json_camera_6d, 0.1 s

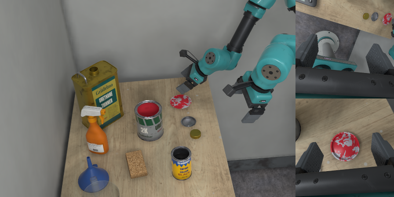R 152 -70 1847, -64 45 63, 24 -65 72, 94. L 283 18 1290, -27 58 77, -19 -81 55, 94. Camera 1259, -8 -76 -65
{"right": {"position": [0.152, -0.070, 1.847], "rotation": [-0.732, -0.608, -0.307, 0.244, -0.655, 0.715], "gripper": 0.094}, "left": {"position": [0.283, 0.018, 1.290], "rotation": [-0.944, -0.001, -0.330, -0.191, -0.815, 0.548], "gripper": 0.094}}

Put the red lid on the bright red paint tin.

{"right": {"position": [0.134, -0.049, 1.861], "rotation": [-0.727, -0.601, -0.331, 0.202, -0.649, 0.733], "gripper": 0.094}, "left": {"position": [0.283, 0.018, 1.290], "rotation": [-0.944, 0.000, -0.330, -0.191, -0.815, 0.547], "gripper": 0.094}}
